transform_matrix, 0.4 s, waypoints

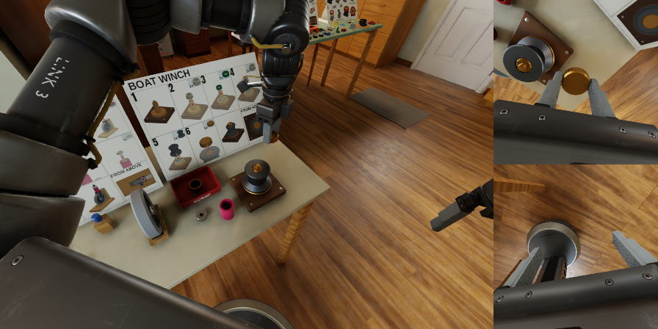R 392 -325 939, 0 0 -100, 0 -100 0, 110. L 570 94 923, 1 0 -100, 97 -24 1, 41. Base. Head 18 48. Camera 125 24 1288, 64 21 -74, 31 -95 0
right matrix: 1.000 0.000 -0.002 0.392 0.000 -1.000 0.001 -0.325 -0.002 -0.001 -1.000 0.939; gripper: 0.110
left matrix: 0.241 0.971 0.008 0.570 0.971 -0.241 0.001 0.094 0.003 0.007 -1.000 0.923; gripper: 0.041
base: 0.000 0.000 0.000
head: 0.314 0.838

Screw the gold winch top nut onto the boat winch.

right matrix: 1.000 0.000 -0.001 0.392 0.000 -1.000 0.000 -0.324 -0.001 0.000 -1.000 0.939
left matrix: 0.242 0.970 0.000 0.480 0.970 -0.242 -0.001 0.105 -0.001 0.000 -1.000 0.917; gripper: 0.031
head: 0.312 0.838
